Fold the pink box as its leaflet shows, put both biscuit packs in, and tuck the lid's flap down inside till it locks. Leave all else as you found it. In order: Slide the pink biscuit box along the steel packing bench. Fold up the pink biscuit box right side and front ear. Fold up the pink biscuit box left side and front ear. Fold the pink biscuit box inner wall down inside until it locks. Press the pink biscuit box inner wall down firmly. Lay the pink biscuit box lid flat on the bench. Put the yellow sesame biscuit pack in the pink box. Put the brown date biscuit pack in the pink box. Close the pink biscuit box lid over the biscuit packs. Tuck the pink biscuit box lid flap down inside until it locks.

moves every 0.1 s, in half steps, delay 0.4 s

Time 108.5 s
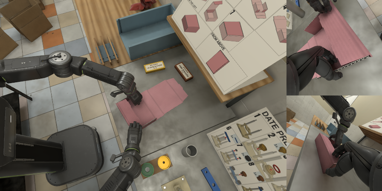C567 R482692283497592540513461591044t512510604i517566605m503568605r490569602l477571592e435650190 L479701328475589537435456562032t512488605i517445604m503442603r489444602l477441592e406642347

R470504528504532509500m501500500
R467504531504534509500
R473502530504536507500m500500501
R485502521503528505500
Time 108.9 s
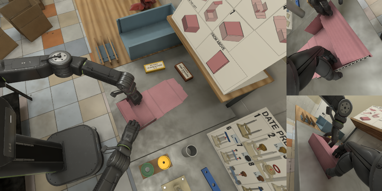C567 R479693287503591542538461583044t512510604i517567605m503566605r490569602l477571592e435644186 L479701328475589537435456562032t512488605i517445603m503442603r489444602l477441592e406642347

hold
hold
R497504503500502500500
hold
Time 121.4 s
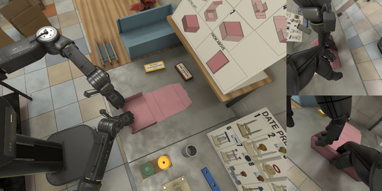C567 R471701302479596518585510551003t515537603i517553604m504552604r489551601l477551591e437658210 L457685317483594530433467567043t512488605i518433605m504433605r490432602l477431592e395629370

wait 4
Rt501525486m500492497 L500502500
hold
hold
hold
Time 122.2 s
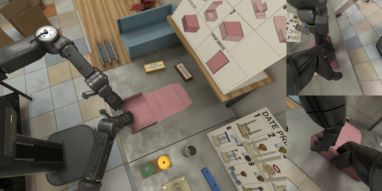C567 R471701302479596518585510551003t515537603i517553604m504552603r490551601l477551591e437659210 L455686316483594529433467567043t512488605i518433605m504433605r490432602l477431592e394629370

R488510495498502501500 L513482519500506500500
R481510491498504501500 L529466540500512500500
R476510488 L542452559500516500500
R474508486497504503500 L542452559500516500500
R474508486497504503500t500525486r500497499 L532464543500512500500
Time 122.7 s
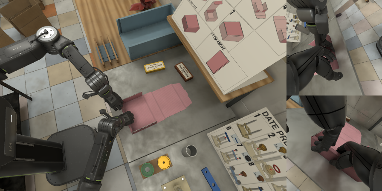C567 R471701303479596518585509551004t514536603i517553604m504552603r490551601l477551591e437659210 L456686316483594529433467567043t512488605i518433605m504433605r490432602l477431592e394630370

R476506488499504502500
R481506491
hold
hold
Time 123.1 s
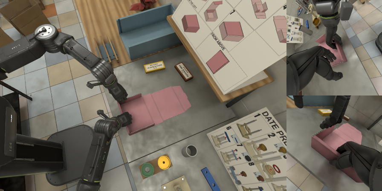C567 R467701301479596518587510549003t514536603i517553604m504552603r490551601l477551591e436659208 L463678326485594530440467573043t512488605i518433605m504433605r490432602l477431592e394627370

hold
R498498501500500500500
hold
hold
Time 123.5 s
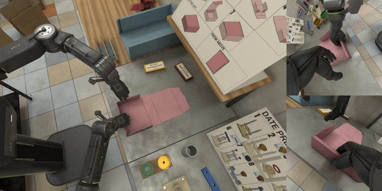C567 R465701300479596519587510548004t514536603i517553604m504552603r489551601l477551591e436660207 L464677327486594531441467573043t512488605i518433605m504433605r490432602l477431592e394627370

hold
Rt499525486i501485495
R497502497t499517492i500490497m500495498r500498499 L496500501499496498500
R497504497498500501500t500504498i500498499m500499499r500499500 L498500507495484495500
R497506495t500499500i499501500m500501500r500501500l500501500 L500500515490472494500
Rt500499500i499502500m500502500r500502500l500502500 L499500521487462491500
R497498497499504498500t500499500i499502500m500502500r500503500l500503500 L499502521487460491500
R498478501505512488500t500498500i500502500m500503500r500503500l500503500 L499502521485458491500
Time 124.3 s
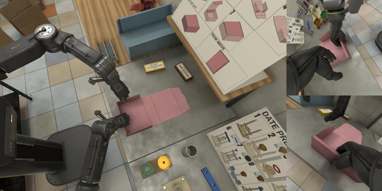C567 R465701300479596519587509548004t514536603i518553605m503552603r489551601l477551591e436660207 L464677327486594531440467573043t512488605i518433605m504433605r490432602l477431592e394627370

R498460501509518479500t499489500i500507500m500508501r500507501l500507500 L499502519485460491500
R496448499511520470500t499482500i501512500m500512501r500511501l500511501 L497502521485460491500
R491442498512518468500i501509500m500509501r500509501 L497502521487460491500
R482440496511512464500t499490501i501504501m500504501l500506500 L497502521487458491500
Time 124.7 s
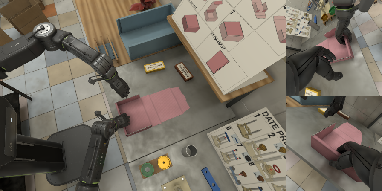C567 R465702300479596518587510548008t514534604i516555605m503554604r489552601l477553591e436660206 L464678330485596522426474563043t512488605i518433605m504433605r490432602l477431592e391628374

R480440501510506468500i500499501m500499501 L499502521487458491500e478502518
R480450520510500477500i500497500 L499500519485458491500
R486462547512494491500i500498500 L499500519485460491500
R494478578514488507500e513498557 L497502519485460491500
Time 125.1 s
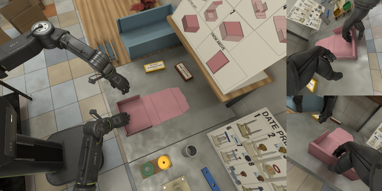C567 R465693300498597526592492537035t513518604i517566605m503565605r489563602l477564592e435661204 L464678333486599509411483543043t512488605i518433605m504433605r490432602l477431592e385630379

R499488591515486517500e513496567 L497502521485460491500
R501494568e511496549 L497502521487458491500
R499496535 L497502519487458491500
L496502518487458491500
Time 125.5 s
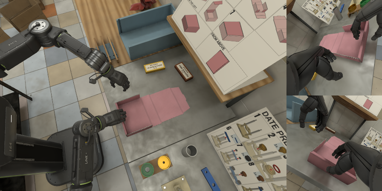C567 R463685304509594532591479537036t513515605i517564605m503564605r489564602l477565591e435661208 L464679336490599498403490521043t512488605i518433605m504433605r490432602l477431592e381630382

L496500518485460491500
R499498498502500499500 L496502518485460491500
L496502518488464493500
L499502511493474496500
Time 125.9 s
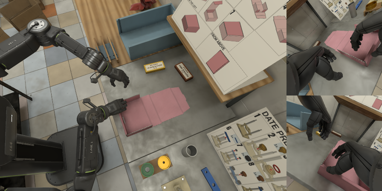C567 R463684315501593537590483540036t513515605i517564605m503564605r489564602l477565591e437661214 L465679340497599489400496497043t512488605i518433605m504433605r490432602l477431592e378632384

hold
hold
hold
L498498499
